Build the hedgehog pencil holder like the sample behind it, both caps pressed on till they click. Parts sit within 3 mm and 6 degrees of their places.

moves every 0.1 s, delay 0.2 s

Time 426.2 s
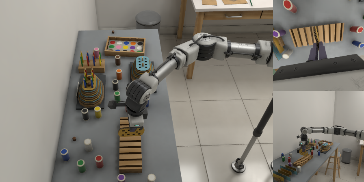C547 R494728418485598512483486597006e564672478

R506498546511487511500
R505498546511487511500
R505499545511487511500e521487540
R505499545511487510500
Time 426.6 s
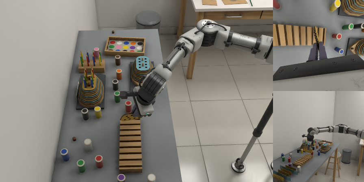C547 R496727437467592522469467589006e571669496

R506498545511487510500
R506497545510487511500
R505497545510487511500
R505498545511487511500
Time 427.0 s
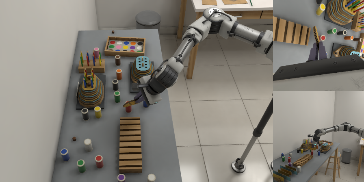C547 R499727455449582527460449576006e581664511

R506498544511487511500
R506497543511487511500
R506497544511487511500
R506497544511487512500
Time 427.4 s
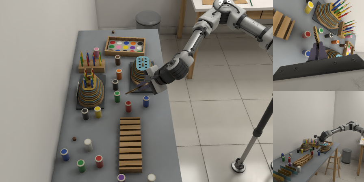C547 R501726473432568528457432560006e595661525

R507497543511487512500e541491525
R507496542510487511500e539484519
R507496542511487511500e540489518
R507497543511487511500
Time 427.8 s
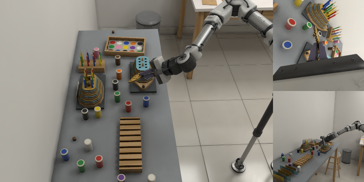C547 R504724490418552523460418541006e611658534

R507498543511487512500e544511519
R507497543510487512500e543509516
R508497541511487511500
R508497540511487511500
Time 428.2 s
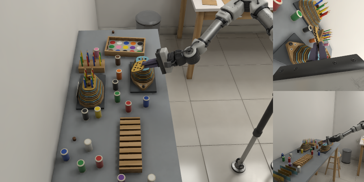C547 R507723507407535514468408521006e628659541

R508499537510488510500
R507502532508490509500
R505509521506493506500
R503515512503496503500
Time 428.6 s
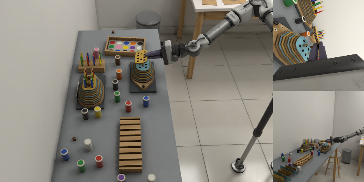C547 R510723522402521502479402503006e646673545

R500512504
R500505501
R500500500501500501500
R500500500
